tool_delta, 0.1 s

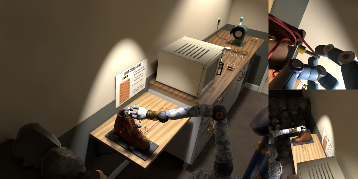R -4 981 1234, -90 20 38, -13 -97 20, 20, tips 0 27 99, 11 6 147, -13 6 147. Base. Camera 2038, 3 54 84, 100 -5 0

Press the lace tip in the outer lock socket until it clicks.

R500500500500500500505t500500499i503502500m498501500 B500500500
